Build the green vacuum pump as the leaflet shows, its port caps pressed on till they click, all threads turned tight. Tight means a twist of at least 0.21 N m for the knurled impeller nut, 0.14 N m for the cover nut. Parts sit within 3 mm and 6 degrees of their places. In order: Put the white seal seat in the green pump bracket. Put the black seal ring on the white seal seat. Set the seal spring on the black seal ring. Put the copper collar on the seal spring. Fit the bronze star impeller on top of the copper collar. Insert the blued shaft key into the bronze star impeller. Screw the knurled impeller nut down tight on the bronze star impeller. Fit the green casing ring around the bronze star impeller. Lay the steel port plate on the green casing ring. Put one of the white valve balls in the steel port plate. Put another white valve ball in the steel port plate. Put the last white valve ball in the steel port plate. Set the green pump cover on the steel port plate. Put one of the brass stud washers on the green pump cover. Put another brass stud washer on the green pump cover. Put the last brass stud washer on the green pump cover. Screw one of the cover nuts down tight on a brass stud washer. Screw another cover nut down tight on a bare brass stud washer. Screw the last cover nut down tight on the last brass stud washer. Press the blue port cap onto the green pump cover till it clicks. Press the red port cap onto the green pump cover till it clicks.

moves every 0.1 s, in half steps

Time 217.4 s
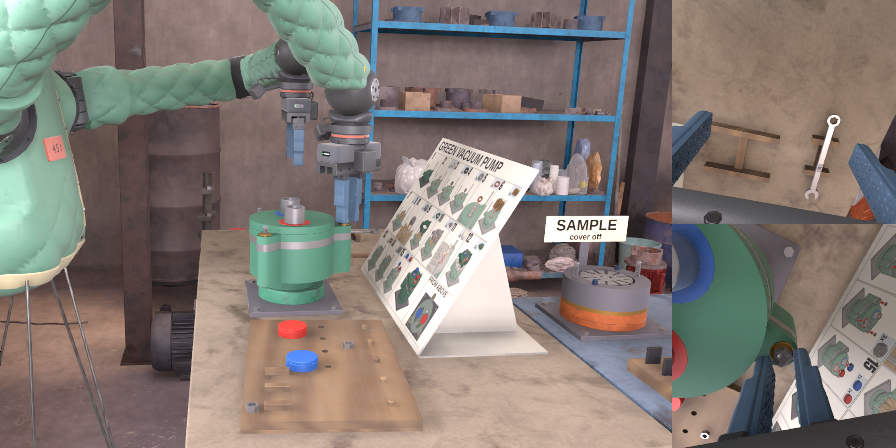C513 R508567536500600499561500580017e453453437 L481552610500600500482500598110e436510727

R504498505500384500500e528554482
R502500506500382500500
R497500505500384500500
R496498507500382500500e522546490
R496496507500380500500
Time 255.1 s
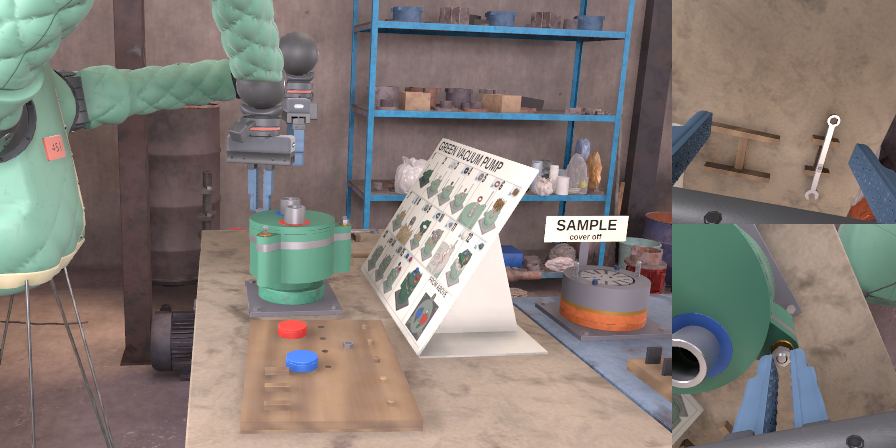C513 R470566550500600500402500519018e452446443 L481552610500600500482500598110e436510727

R500498500500530500500
hold
hold
hold
R498498499499490498500
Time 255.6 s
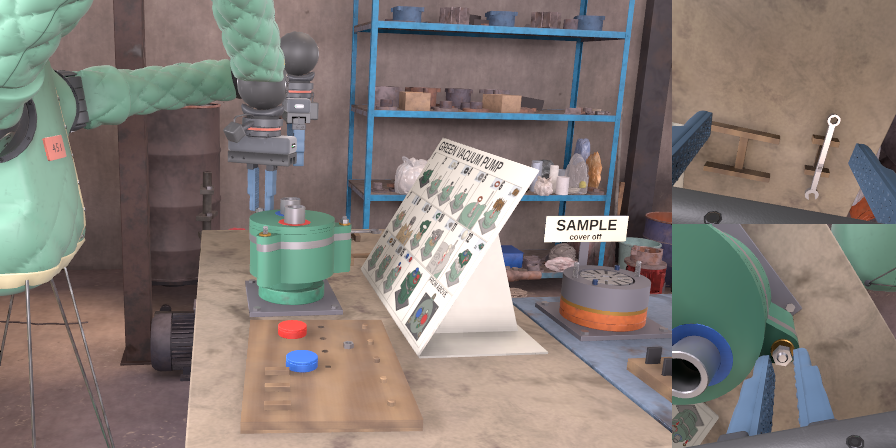C513 R470566550500600500403500524017e452444445 L481552610500600500482500598110e436510727

R494498500499452498500
R492498500500410500500
R491498496500386500500e528560467
R493498496500384500500e527560465
R492498494500382500500
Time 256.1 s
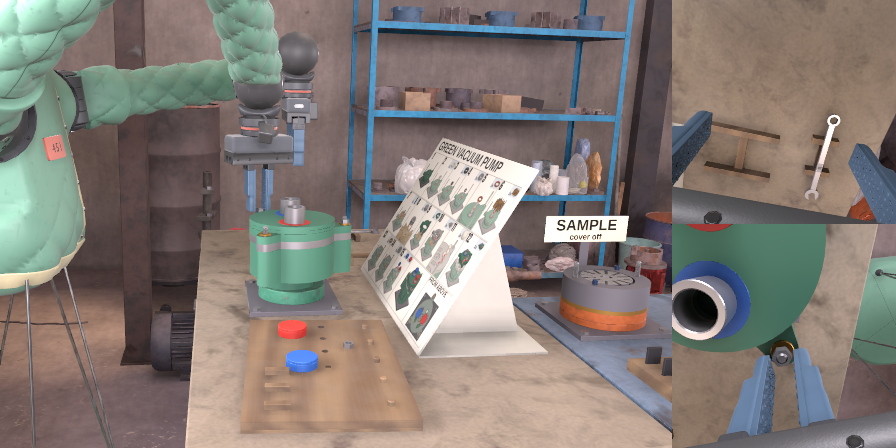C513 R469566550500600500416500445017e455453439 L481552610500600500482500598110e436510727

R493498496500380500500
R494498495500380500500e518548476
R494498493500380500500
R496498493500380500500
R498498492500388500492e513542482
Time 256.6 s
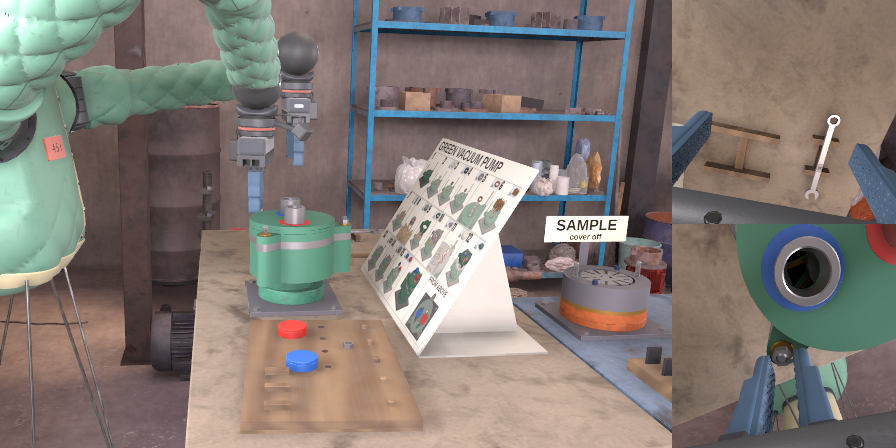C513 R468566549500600500507500400017e458463433 L481552610500600500482500598110e436510727

R498498494500428500500e513534486
R498498499500472500500
R498498499500496500495
hold
R498498499500500500495
hold
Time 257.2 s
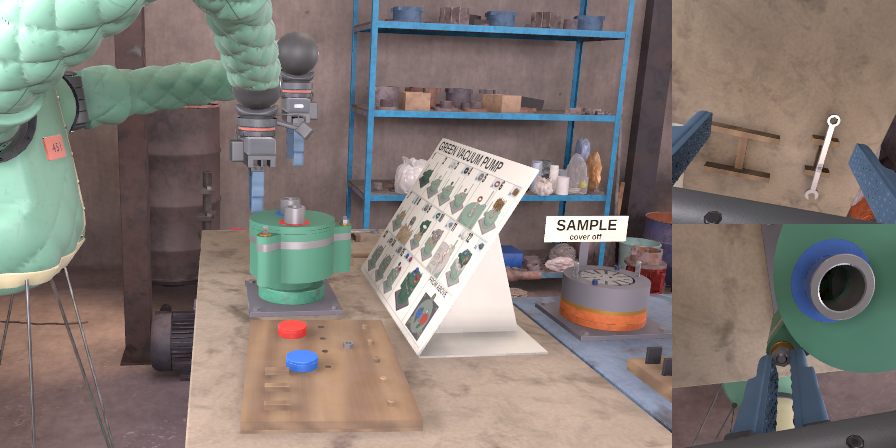C513 R468566548500600500528500404012e458466431 L481552610500600500482500598110e436510727

hold
hold
hold
R497498503500548500500
R497498505500594500500e502478520
R498498507500618500500
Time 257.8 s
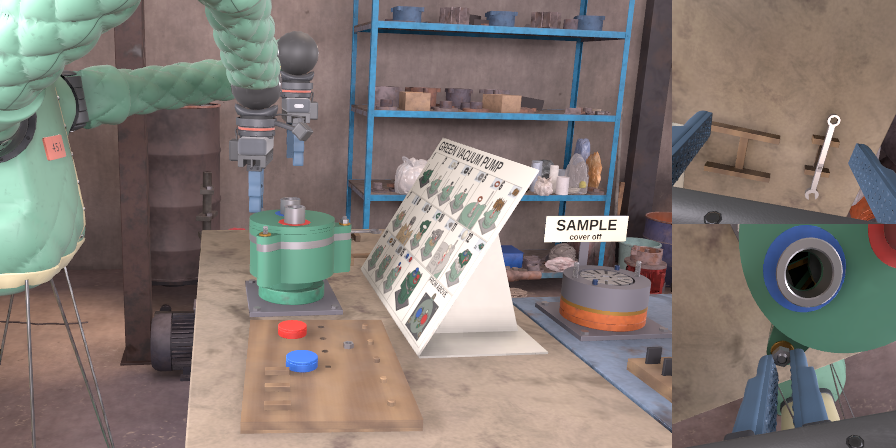C513 R468566549500600500486500401012e458463432 L481552610500600500482500598110e436510727

R500498506500620500500
R502498506500616500500e500468527
R504498505500620500500
R503498503501620502500
R505498503500620500500e494466531
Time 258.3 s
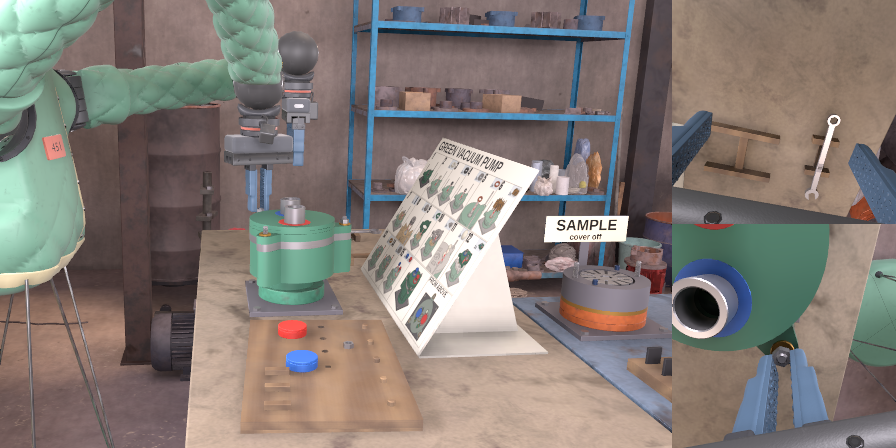C513 R469566550500600500407500463012e455453439 L481552610500600500482500598110e436510727

R504498501500618500500
R504498501500608500510
R502498499500570500505
R500498500500532500500
hold
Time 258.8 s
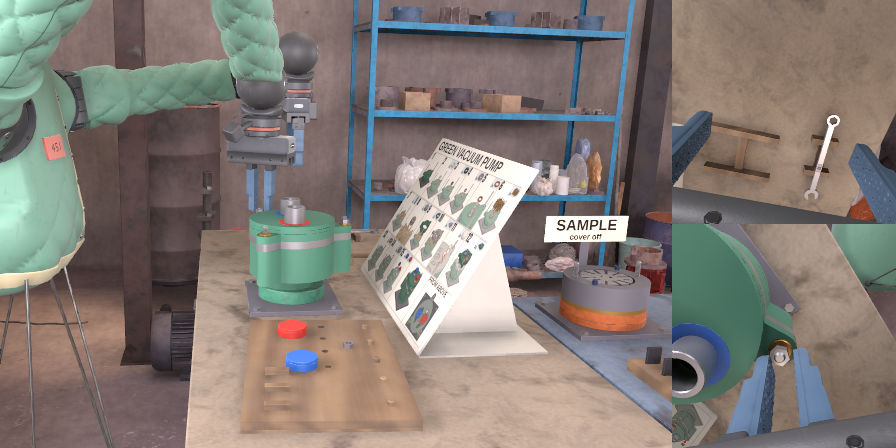C513 R470566551500600500403500525017e452445444 L481552611500600500482500598110e436510727

hold
hold
R498496499500490500500
R496496499500452500500
R491498498500410500500
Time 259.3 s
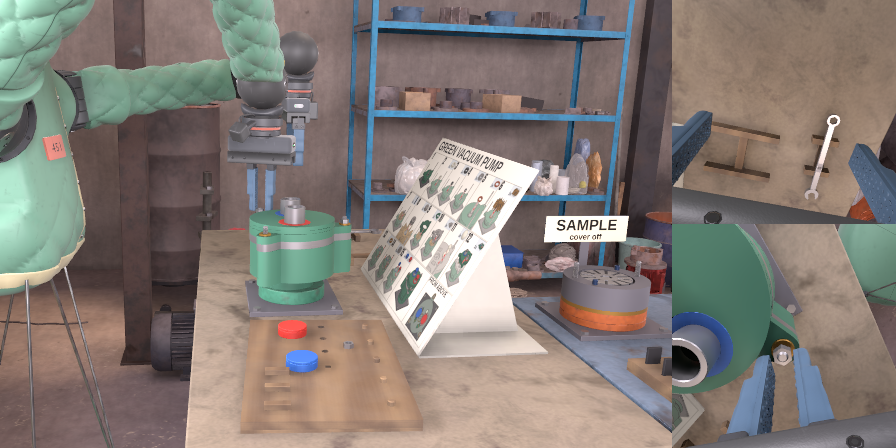C513 R470566550500600500400500503017e452446443 L481552611500600500482500598110e436510727

R491500498500386500500e527556471
R491500496500382500500e528558473
R493498496502382499500e523554472
R492496494502384499500
R494498493500382500500e516546477
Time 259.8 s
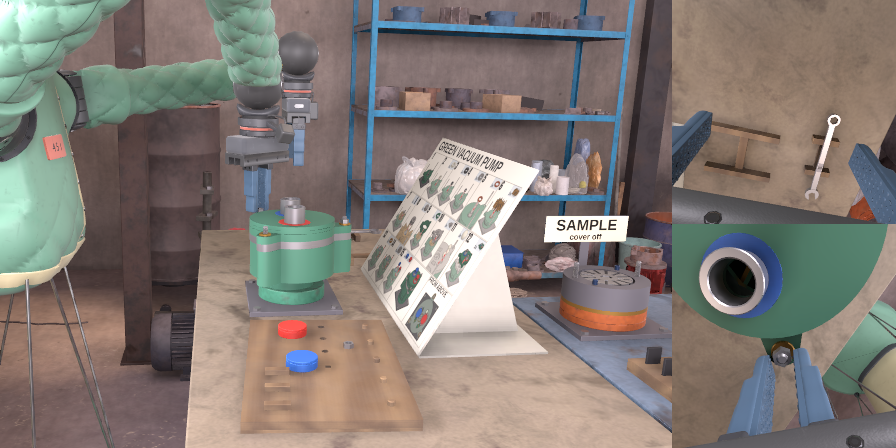C513 R468566549500600500446500416017e456457436 L481552610500600500482500598110e436510727

R494498493500380500500e517548479
R498498492500382500500e515548479
R498498492500390500492e514540483
R499498496500430500500e512528490
R498496499502470499500
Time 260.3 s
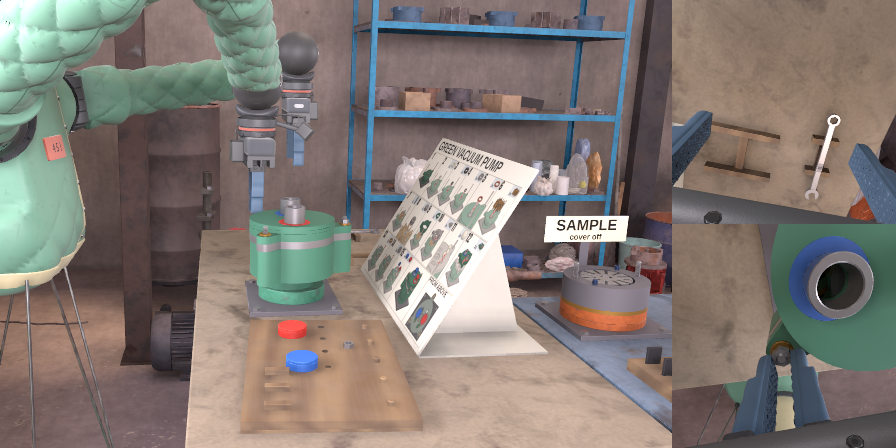C513 R468566548499600500527500404012e459466431 L481552610500600500482500598110e436510727

R498498501501494498495
R498498501499508498500
R499498502500548500495
R499498504500590500500e502478520
R500498506500616500500
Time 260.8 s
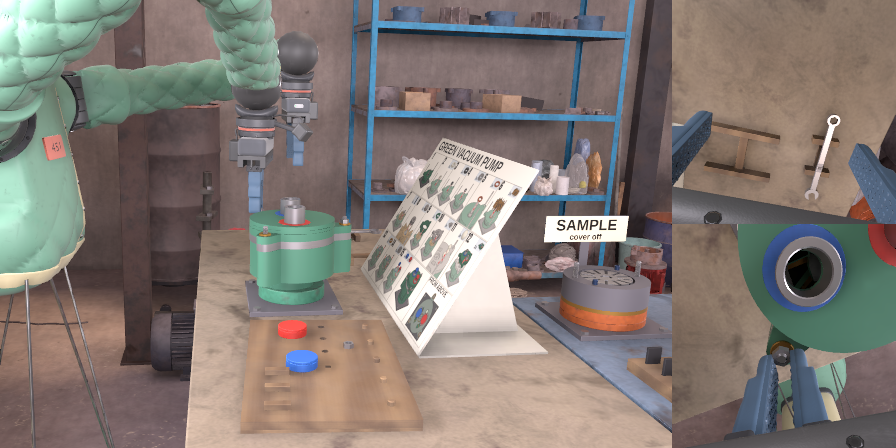C513 R468566549500600500488500401012e458464432 L481552610500600500482500598110e436510727

R502498506500618500500e500470527
R502498506500620500500
R504498505500618500500e496468530
R505498503500620500500
R505498503500618500500e494464531
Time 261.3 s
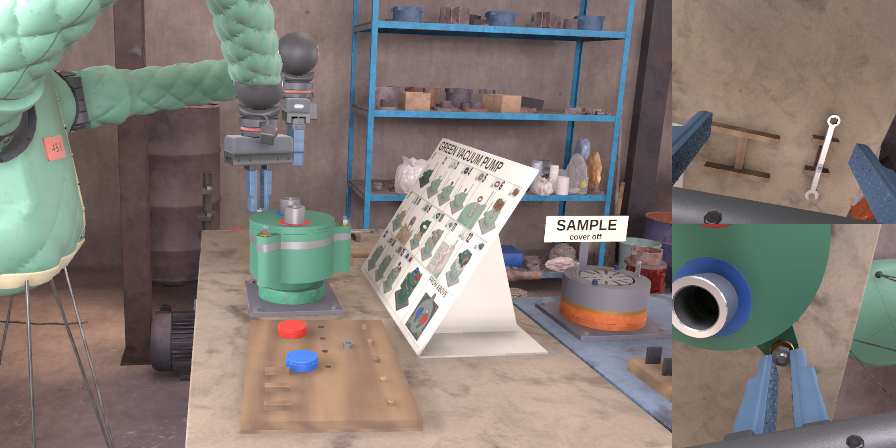C513 R469566550500600501408500461012e455454438 L481552610500600500482500598110e436510727

R506498500500620500500
R506498498500612500510
R504498499500572500505
R499498498498528501500e505498511
hold
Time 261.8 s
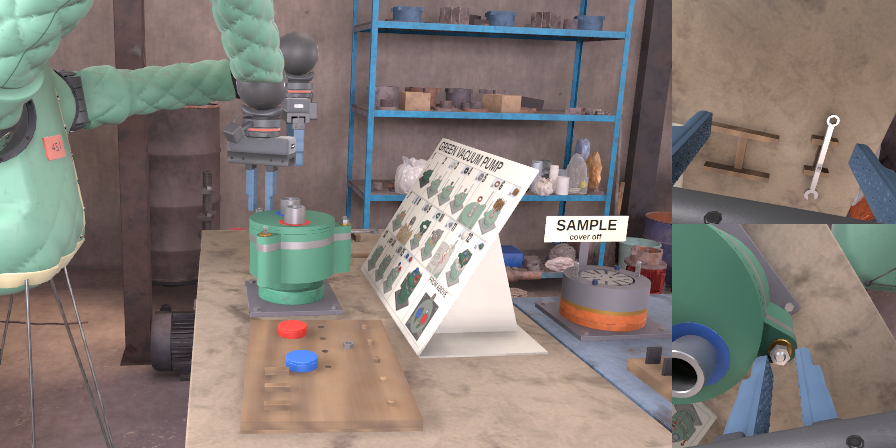C513 R470566551499600500403499524017e452445444 L481552611500600500482500598110e436510727

R499496496499500498500
hold
R498496499500492500500
R496498499500452500500
R494498500500410500500
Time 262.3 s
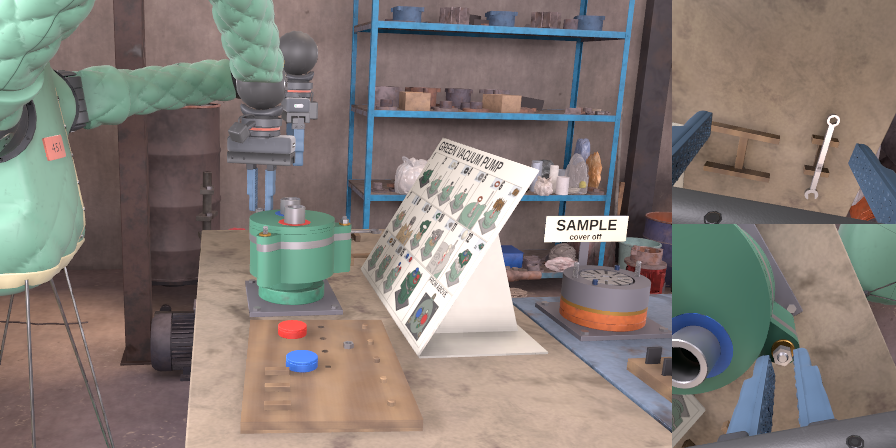C513 R470566550500600500400500504017e453447443 L481552611500600500482500598110e436510727

R491500498500386500500e528554473
R491498496500382500500e525556472
R490498495500382500500e522554475
R492498494500380500500e520550476
R494498493500382500500e519546478
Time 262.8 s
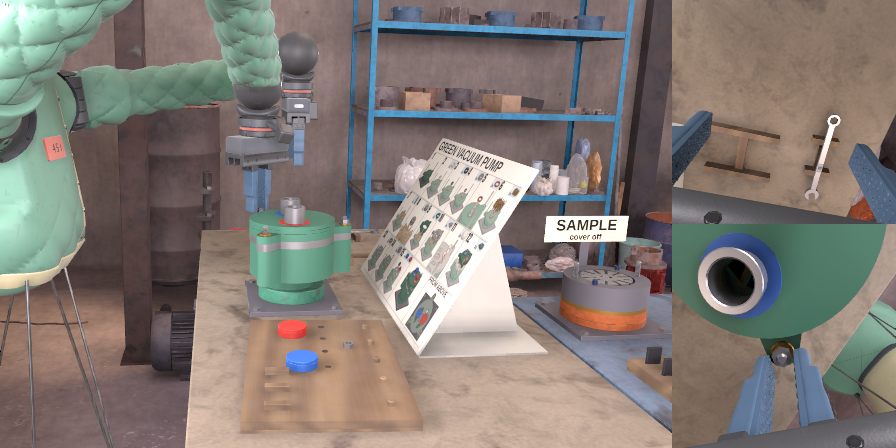C513 R468566549500600500446500416017e457458436 L481552610500600500482500598110e436510727

R494498493500380500500e517546479
R496498493500380500500e515544479
R498498494500386500492e513542482
R499498496500426500500
R499498498500472500500
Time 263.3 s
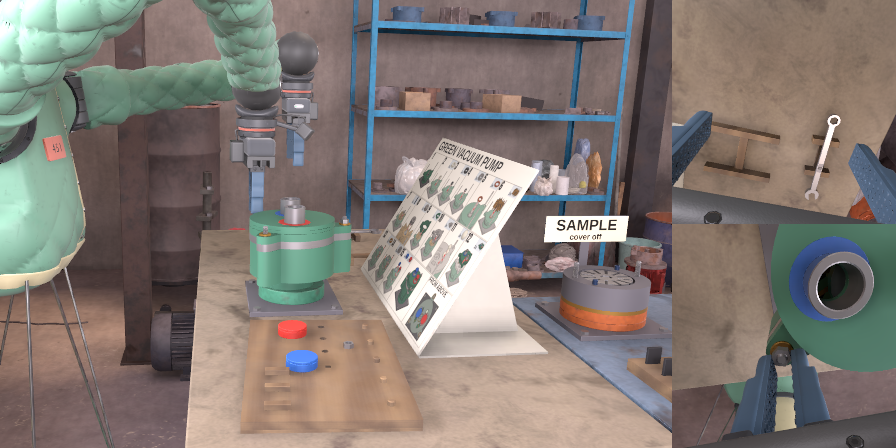C513 R468566548500600500527500404013e459467431 L481552610500600500482500598110e436510727

hold
R498498501502508499495
R497498503502548499495
R497498505500590500500e502478520
R500498506500614500500
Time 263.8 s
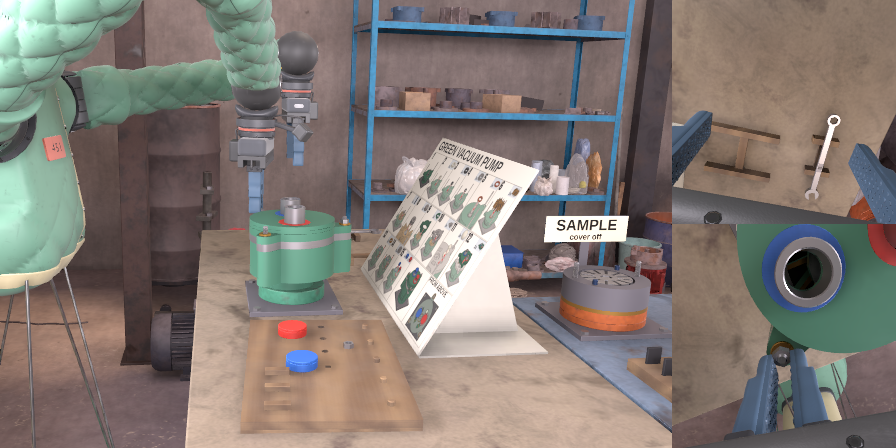C513 R468566549500600500487500401012e458464432 L481552610500600500482500598110e436510727

R500498506500616500500e499470525
R502498506500618500500
R504498505500620500500e498468530
R503498503500618500500
R505498503500620500500e496466530
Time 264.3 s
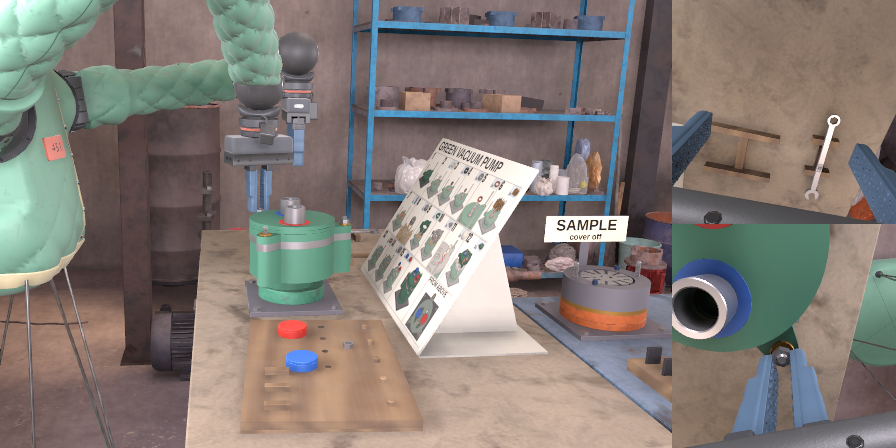C513 R469566550500600500407500462012e455454438 L481552610500600500482500598110e436510727

R504498501500618500500
R506498500500610500510
R504498499500570500505
R500498500500530500500
hold
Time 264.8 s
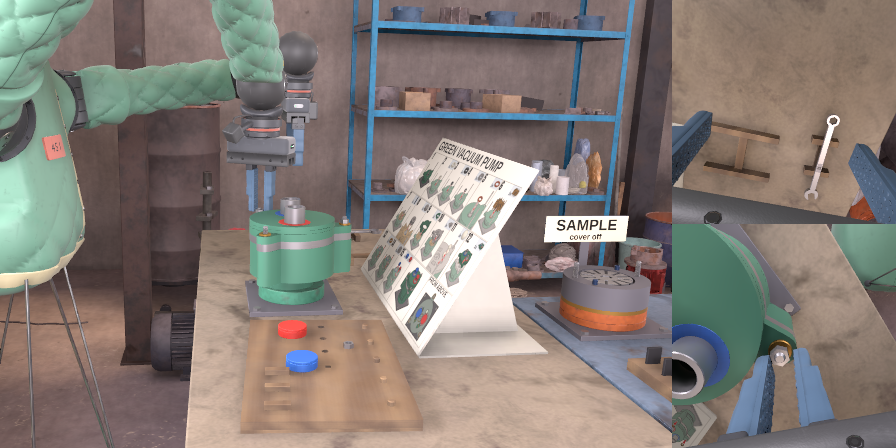C513 R470566551500600500403500524017e452445444 L481552611500600500482500598110e436510727

hold
hold
R497496497499492498500
R493496498499454498500e517530487
R491496498500410500500
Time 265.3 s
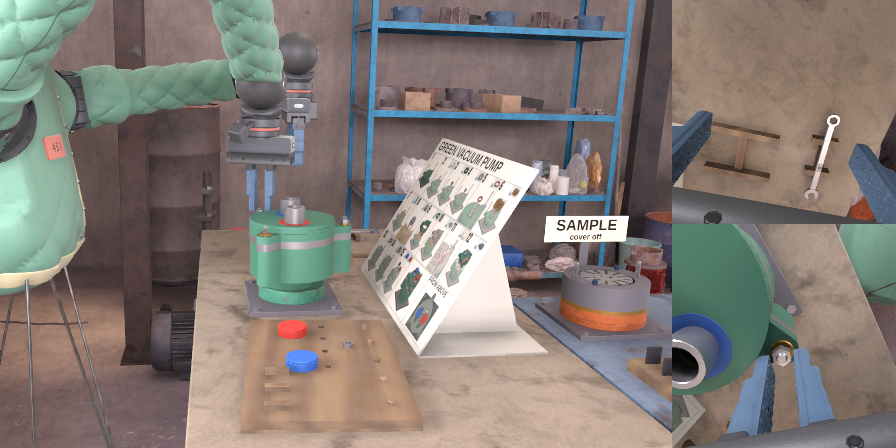C513 R470566550500600500400500504017e453447443 L481552611500600500482500598110e436510727

R491500498500386500500
R493498498500380500500
R493498496500384500500e522552475
R493498496500382500500
R494498493500382500500e518550476
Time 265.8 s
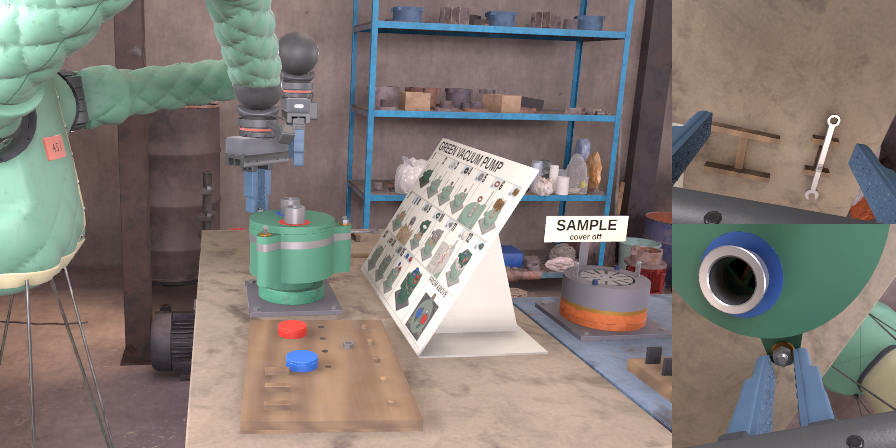C513 R468567550500600500447500415017e457458436 L481552610500600500482500598110e436510727

R494498493500382500500e517546479
R498498492500382500500e514546477
R498498492500388500492e513542480
R498498494500428500500
R498498499500470500500
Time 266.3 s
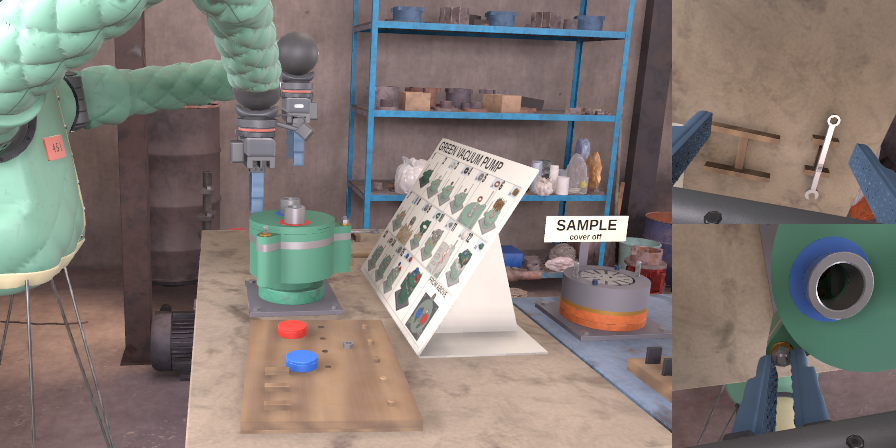C513 R468566548500600500527500404012e459467430 L481552610500600500482500598110e436510727

R498498499500494500495
hold
R498498501500502500495
hold
hold
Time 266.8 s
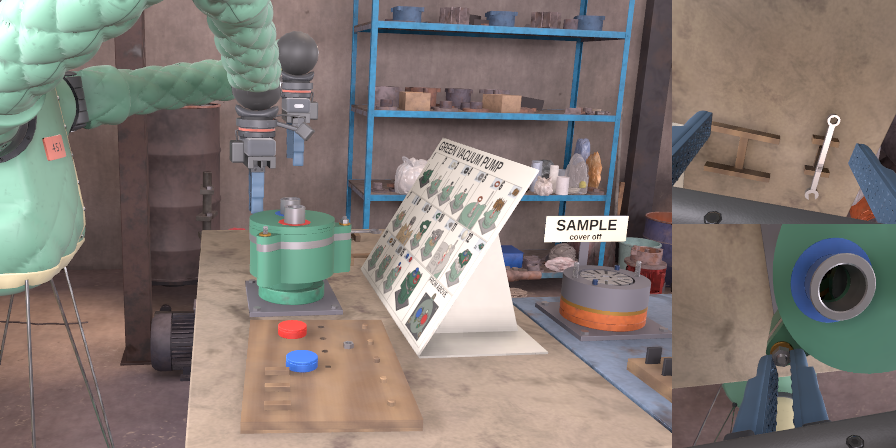C513 R468566548500600500527500404012e459467431 L481552610500600500482500598110e436510727

hold
R499498502500546500500
R497498505500592500500e502478520
R500498506500614500500
R500498506500620500500e500470527
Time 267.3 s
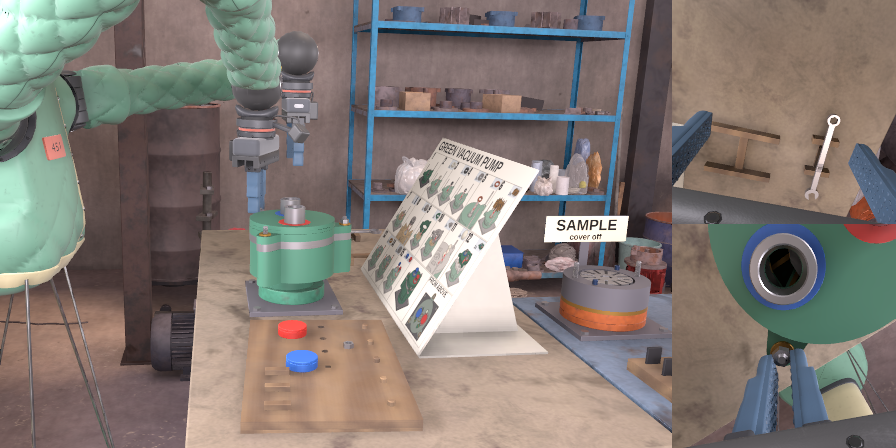C513 R468566549500600501467500406012e458462433 L481552610500600500482500598110e436510727

R502498506500620500500
R504498505500620500500e498468530
R505498503498618501500
R505498503498616501500e496466530
R506498500500620500500
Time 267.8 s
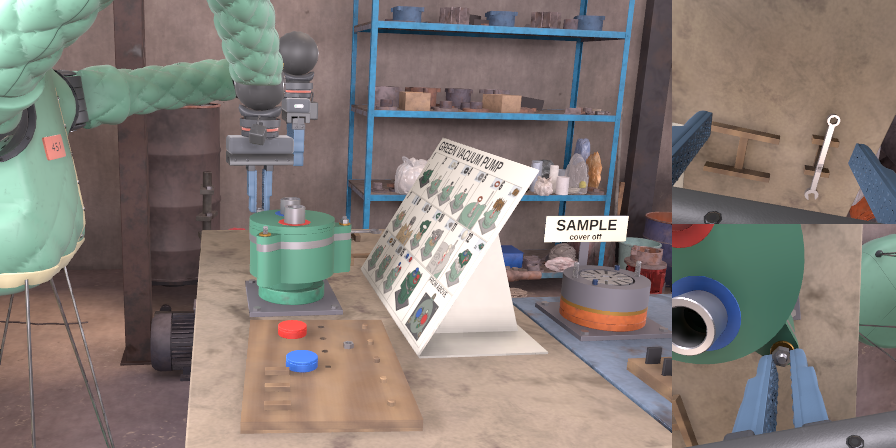C513 R470567550500600500402500482012e455452439 L481552610500600500482500598110e436510727

R506498500500614500510
R504498499500572500505
hold
R501498498499504498500
R497498497499492498500
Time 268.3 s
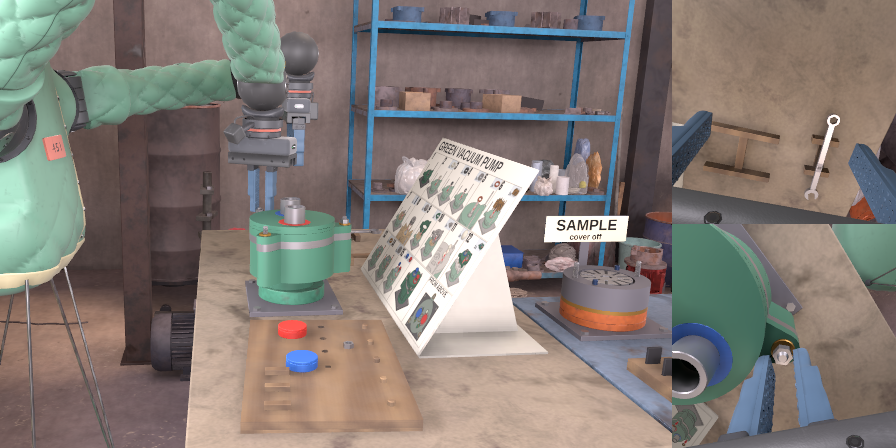C513 R471567550500600500403500524017e453446443 L481552611500600500482500598110e436510727

R493498498500452500500e518530489
R491498498500410500500
R491498498500386500500
R491496496499382498500e524552474
R491498496500382500500e524554474
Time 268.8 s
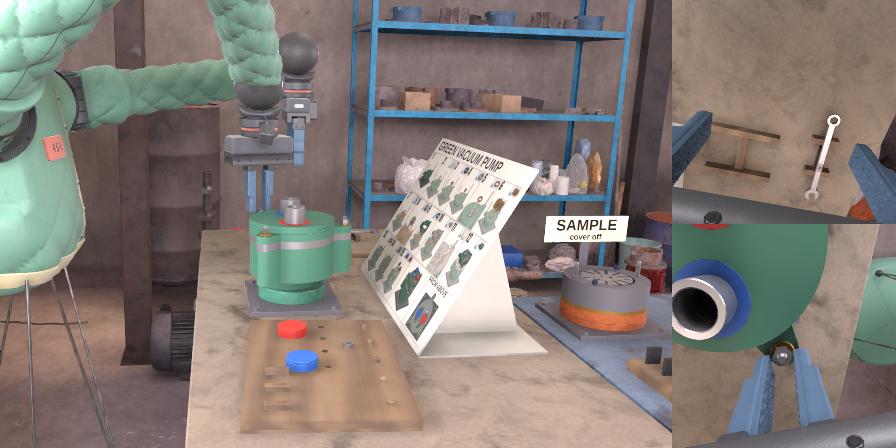C513 R469566550500600500417500444017e456454438 L481552610500600500482500598110e436510727

R492498494500382500500e520550476
R494498493500382500500e517546479
R496498493500380500500e515546479
R498498492500382500500e513544482
R498498494500390500492e514540483
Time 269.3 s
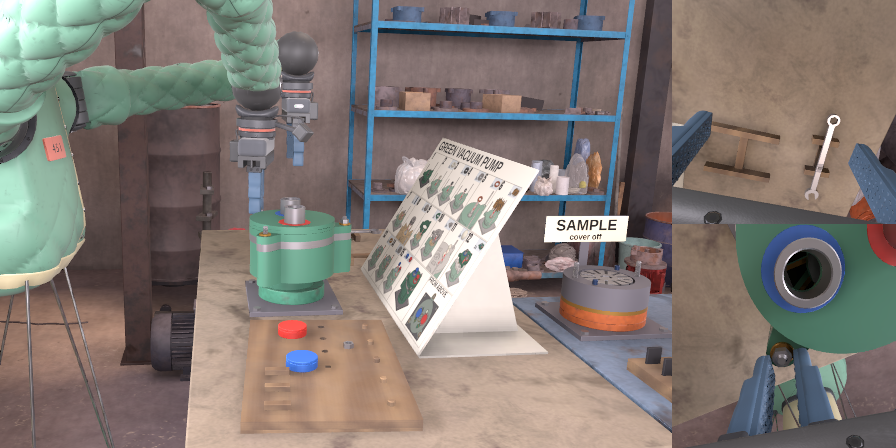C513 R468566548500600500505500400017e458465432 L481552610500600500482500598110e436510727

R497498497500428500500
hold
hold
R498498501502500499495
hold
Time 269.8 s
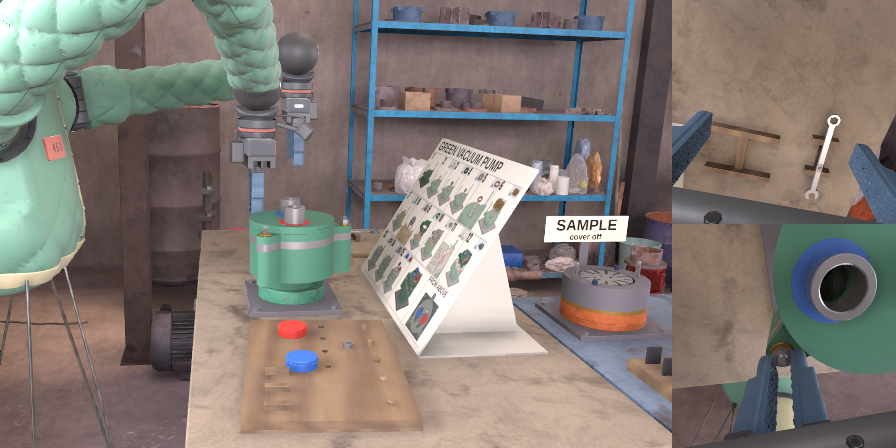C513 R468567548500600500528500404012e459467430 L481552610500600500482500598110e436510727

R498498501500508500500
R499498502500548500500
R497498505500590500500e501480518
R500498506500614500500
R500498506500618500500e499472525
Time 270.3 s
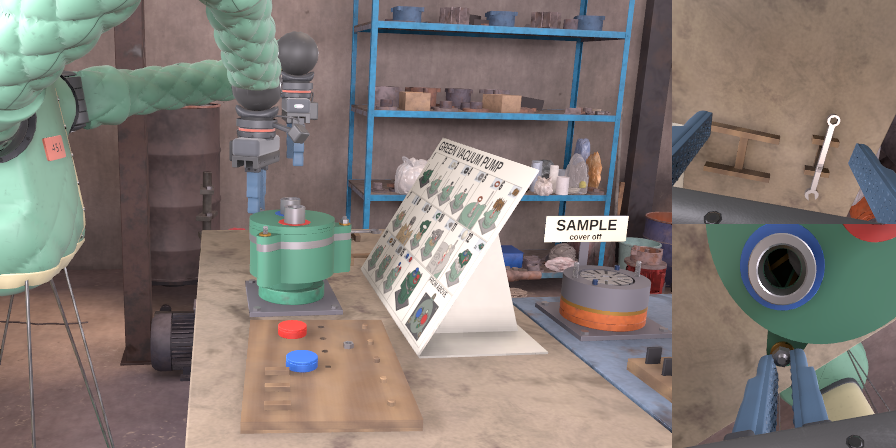C513 R468567549500600500466500406012e458463433 L481552610500600500482500598110e436510727

R502498506500616500500
R504498505500618500500e498468528
R503498503500620500500
R505498503500618500500e496466530
R504498501500616500500
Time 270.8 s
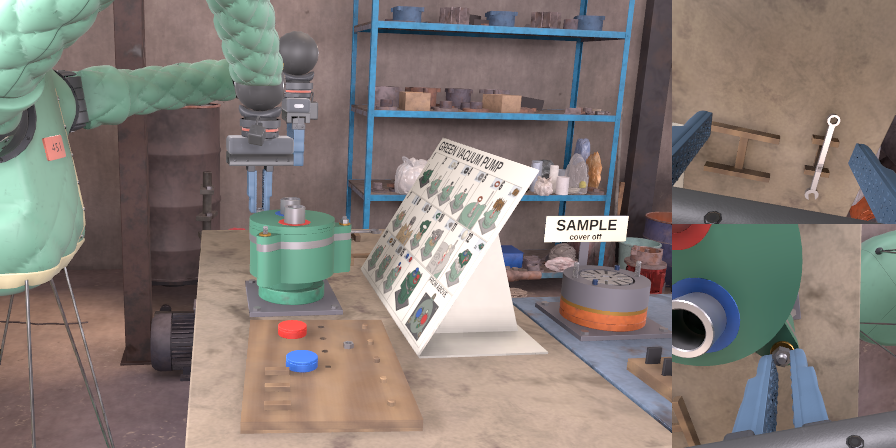C513 R470567550500600501402500482012e455453439 L481552610500600500482500598110e436510727

R506498500500608500510e494466531
R504498499500574500505
hold
hold
R497498497499492498500
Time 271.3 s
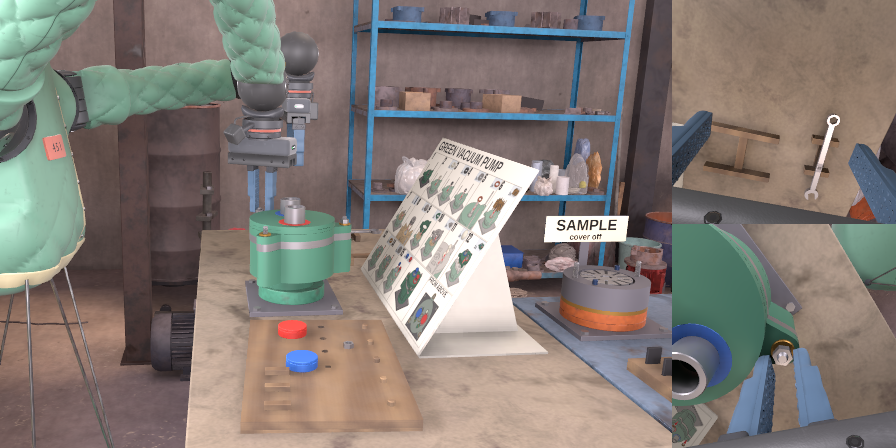C513 R471567550500600501403499524017e453447443 L481552611500600500482500598110e436510727

R493498498499454498500
R491496498498410499500e524544481
R491498498500386500500
R493498496500382500500
R493498496500382500500e521548477
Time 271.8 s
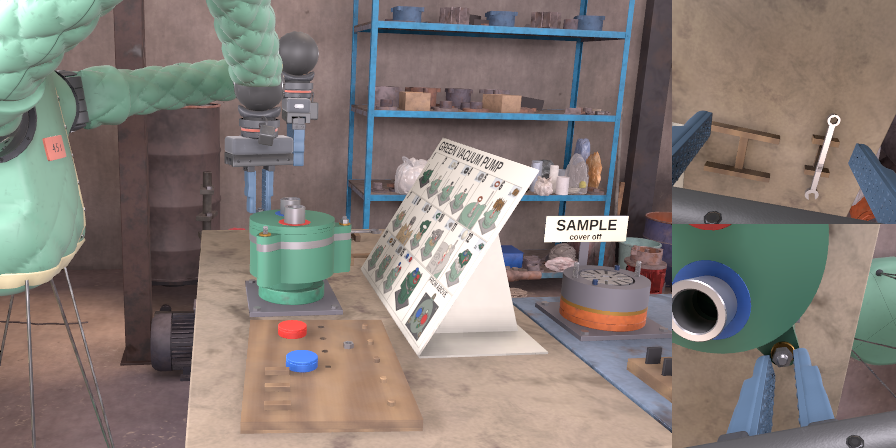C513 R469567550500600500417500445017e456455438 L481552610500600500482500598110e436510727

R493498496500382500500
R492498494500380500500e519548478
R496496493500382500500e517548479
R496498493500380500500e515546479
R498498492500390500492e512540484
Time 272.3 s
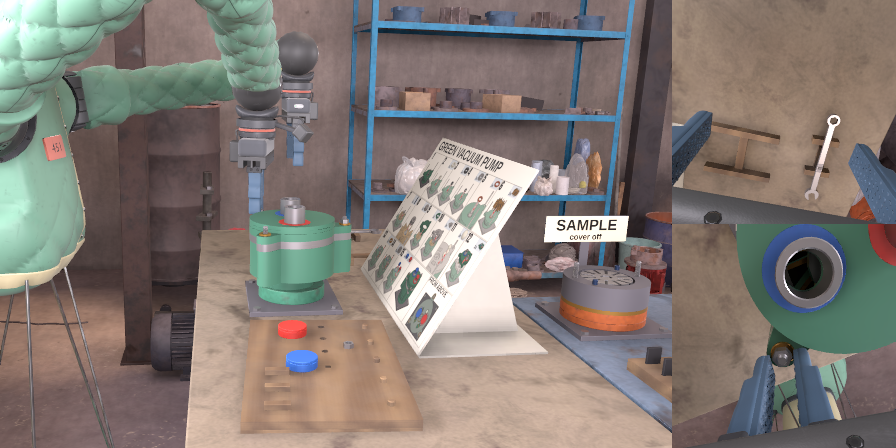C513 R468567548500600500507500400017e459465432 L481552610500600500482500598110e436510727

R498498494500430500500
R498498499500472500500
hold
R498498499500500500495
hold
R498498501500508500500
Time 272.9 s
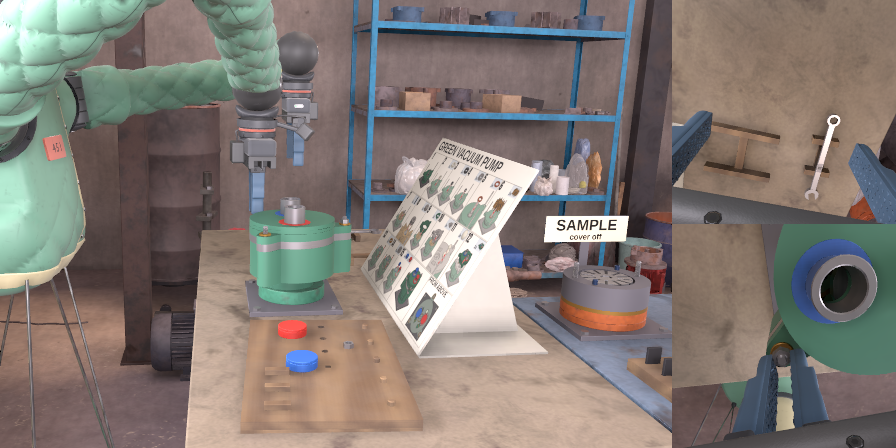C513 R468567548500600500528500404012e459468430 L481552610500600500482500598110e436510727

R497498503500548500500
R497498505500590500500e501480518
R498498507500616500500
R500498506500616500500e500472523
R502498506500618500500
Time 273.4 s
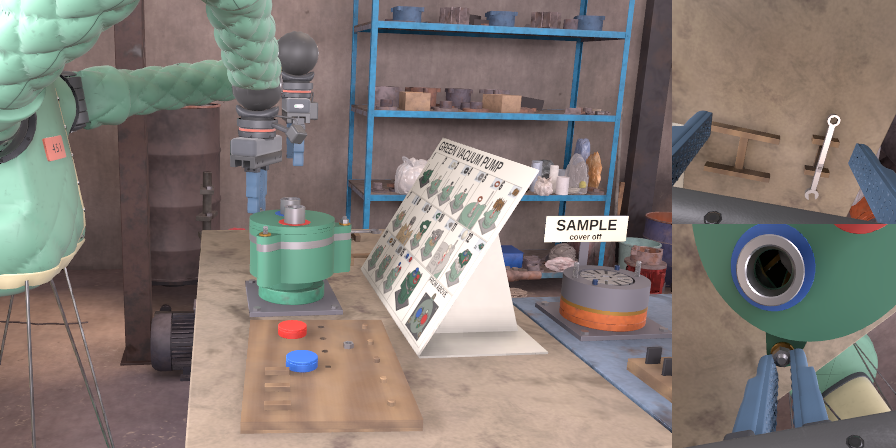C513 R468567549500600500458500409012e457461434 L481552610500600500482500598110e436510727

R504498505500620500500e500470527
R503498503500618500500
R505498503500618500500e496468530
R504498501500620500500
R504498501500610500510
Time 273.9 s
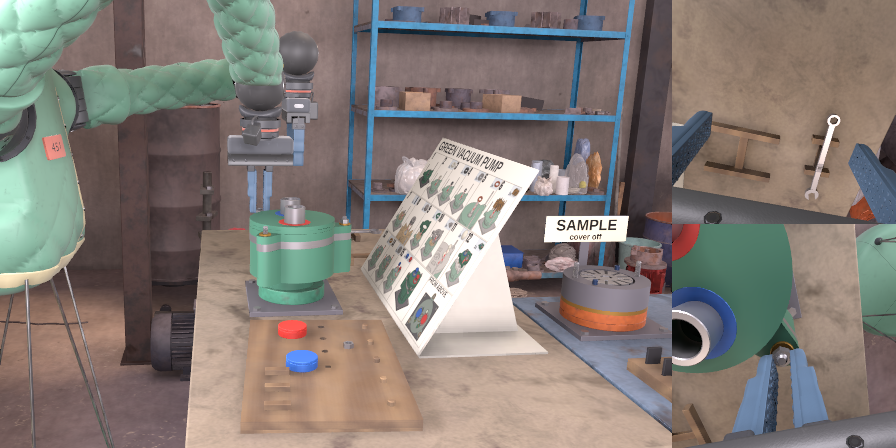C513 R470567550500600501400500492012e455451440 L481552610500600500482500598110e436510727

R502498499500572500505
R500498500500528500500
hold
R499498498500492500500
R495498497500452500500e516530491
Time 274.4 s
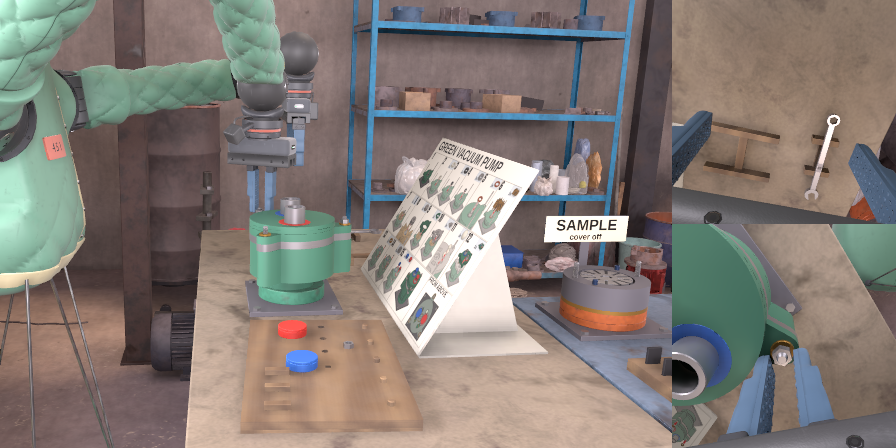C513 R471567550500600501403500523017e453447443 L481552611500600500482500598110e436510727

R491498498499410498500
R491498498499386498500e526554476
R491498498500382500500e526554474
R493498496500382500500e522552477
R492498494500382500500
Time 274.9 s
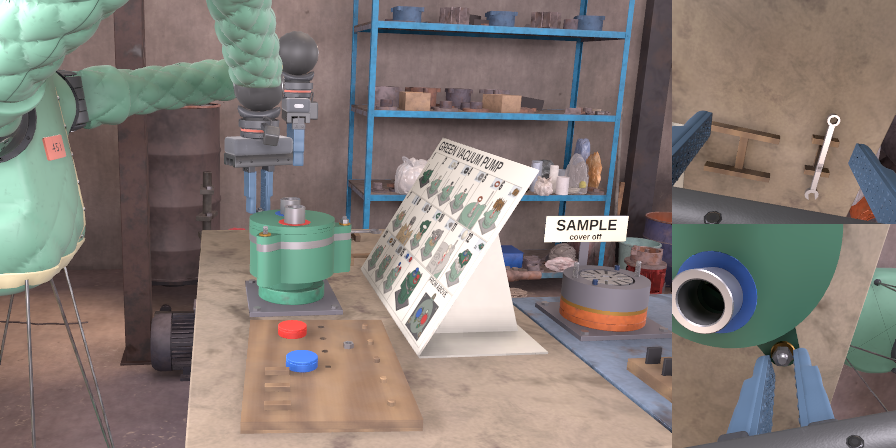C513 R469567550500600500423500437017e457457436 L481552610500600500482500598110e436510727

R494498493500380500500e517546479
R496498493500380500500e515546479
R496498493500380500500e515546479
R498498492500390500492e512538484
R498498494500428500500e510528491
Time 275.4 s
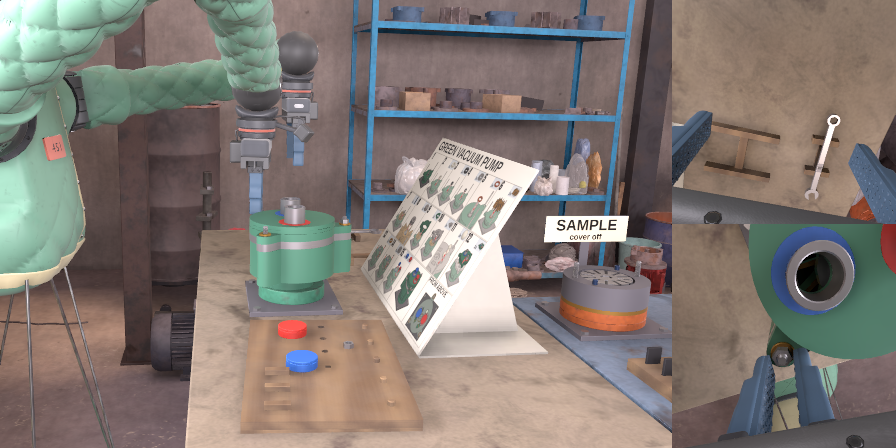C513 R468567548500600500515500401017e459467431 L481552610500600500482500598110e436510727

hold
R498498499500496500495
hold
R498498499500500500495
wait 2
R497498503500548500500
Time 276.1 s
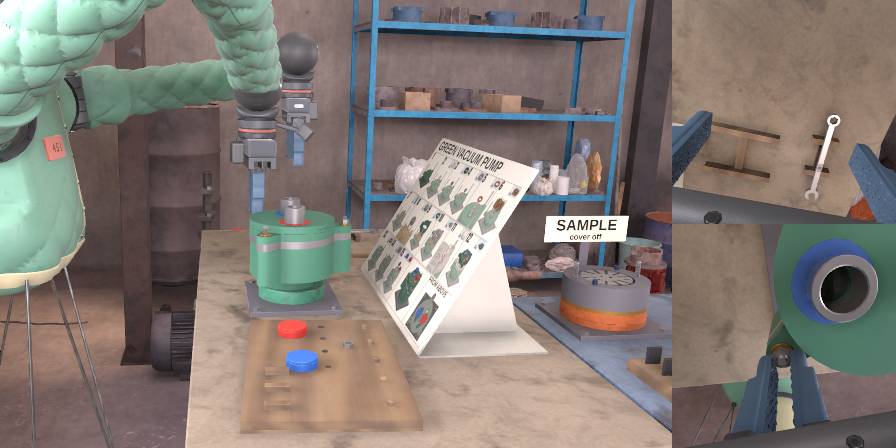C513 R468567548500600500526500403012e459468430 L481552610500600500482500598110e436510727

R497498505500594500500e502478520
R498498507500616500500
R500498506500618500500e499470525
R502498506500620500500e500470527
R502498506500618500500
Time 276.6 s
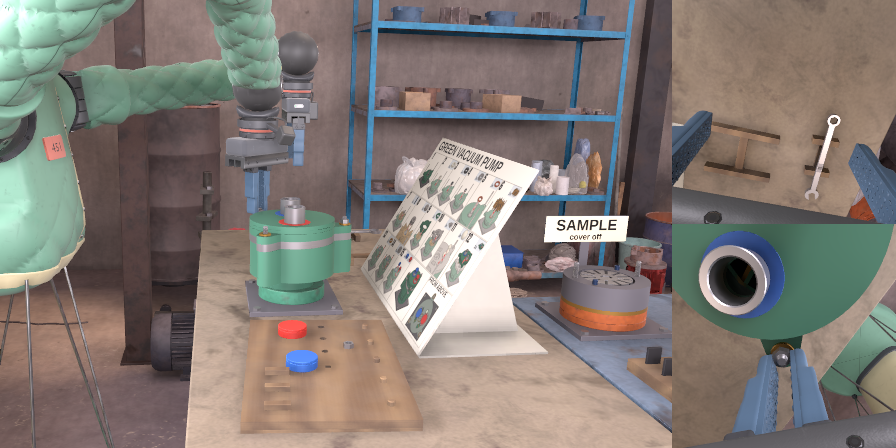C513 R469567550500600501431500428012e457460435 L481552610500600500482500598110e436510727

R503498503500620500500e496466530
R505498503498618501500
R504498501500620500500e494466531
R504498501500612500510
R502498499500570500505
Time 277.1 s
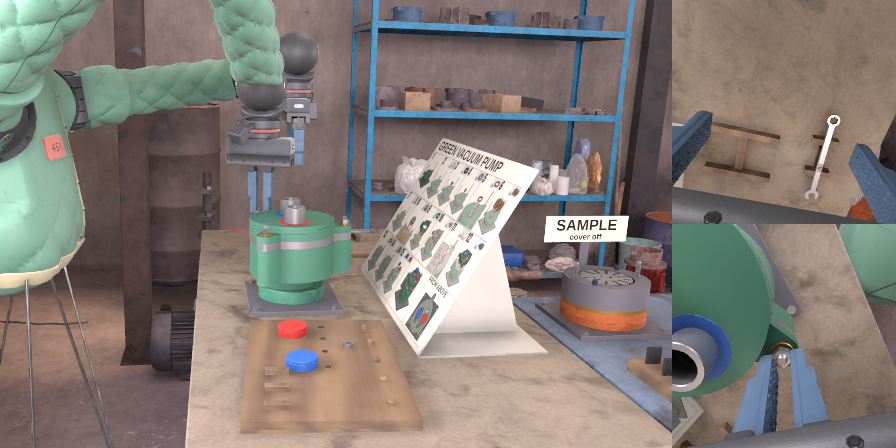C513 R470567550500600500402500519012e454449442 L481552610500600500482500598110e436510727

R500498500500528500500
hold
R498498499500492500500
R496498499500454500500
R494498500500412500500e523544479
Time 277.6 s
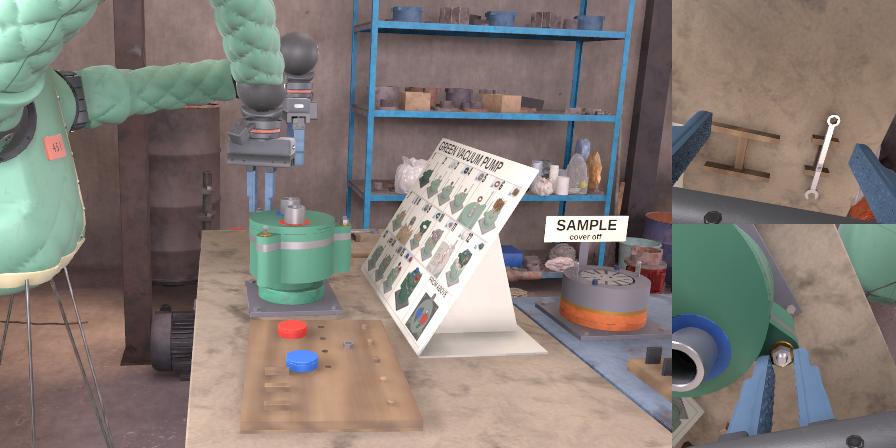C513 R470567550500600500400500504017e454449442 L481552611500600500482500598110e436510727

R491498498500386500500
R491498496500380500500
R492496494500378500500e520550476
R492498494502382499500e518552474
R494498493502380499500e516550477
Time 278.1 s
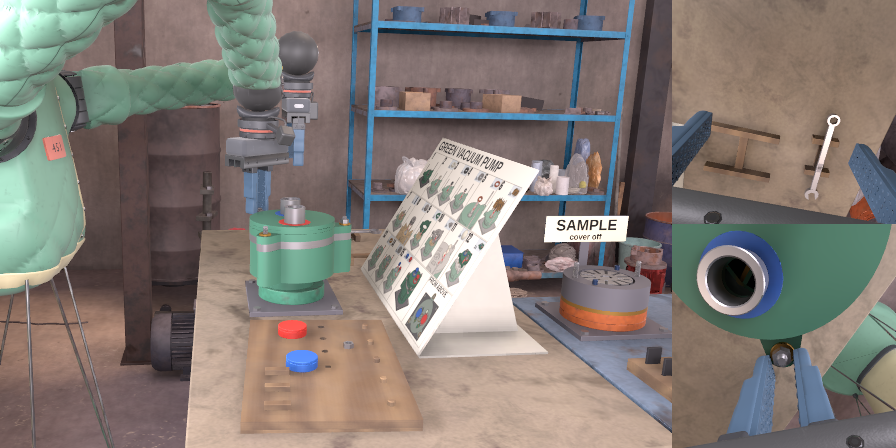C513 R468567549500600500446500416017e458460435 L481552610500600500482500598110e436510727

R496498493500384500500e515544481
R496498493500380500500e515544485
R496498495500388500492e514542483
R499498496500428500500
R497498497500470500500
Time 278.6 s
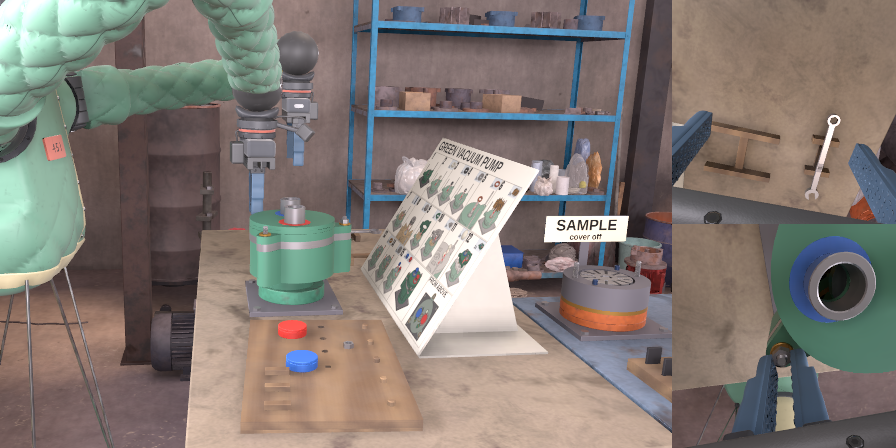C513 R468567548499600500527500404012e459468430 L481552610500600500482500598110e436510727

R498498499499496498495
hold
hold
R498498501500508500500
R499498502500546500500
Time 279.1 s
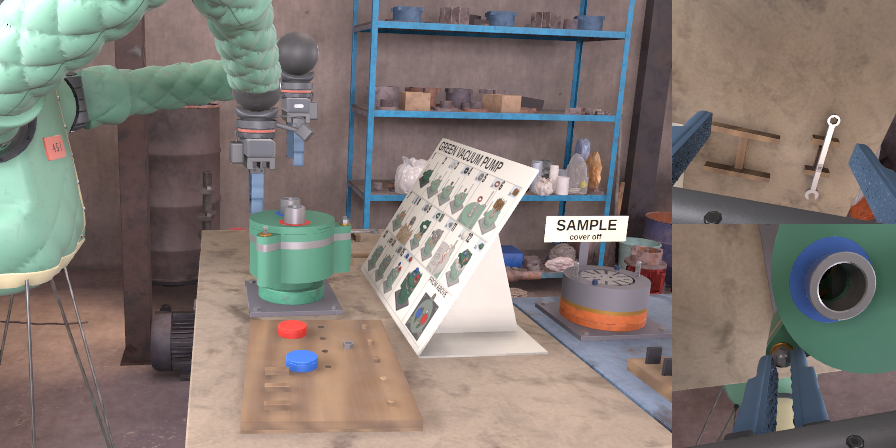C513 R468567548500600500523500403012e459468430 L481552610500600500482500598110e436510727

R497498505500590500500e503482518
R500498506500614500500
R500498506500620500500
R502498506500620500500e497468526
R504498505500620500500
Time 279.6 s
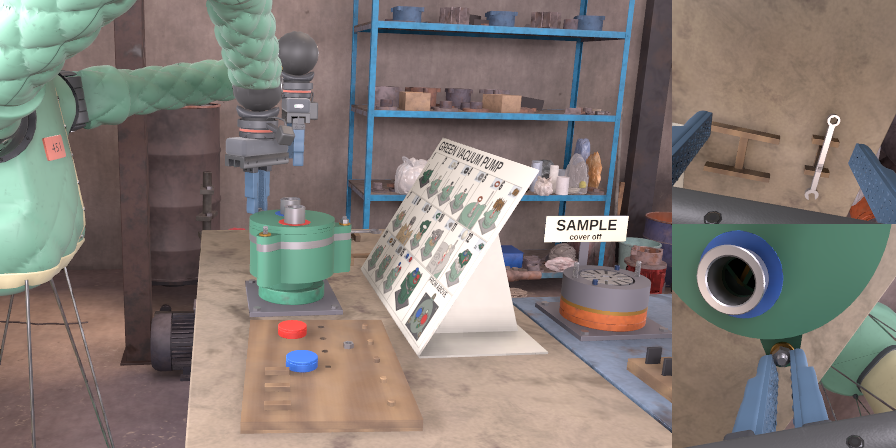C513 R469567550500600500431500428012e457460435 L481552610500600500482500598110e436510727

R505498503500616500500e497470526
R505498503500618500500
R506498500500620500500e494466531
R506498500499612498510
R504498499499570498505
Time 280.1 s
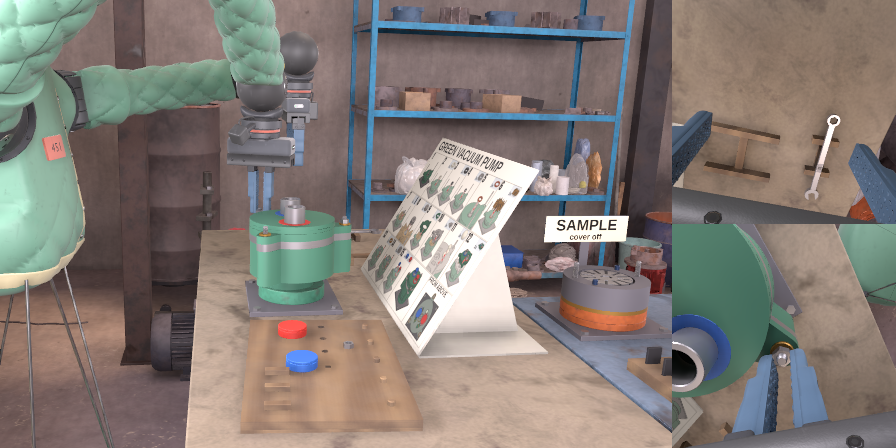C513 R470567550500600500402500519016e454449442 L481552610500600500482500598110e436510727

R500498500500528500500
R501498498
R499498496499492498500
R495498497499452498500e516528489
R491498498500410500500
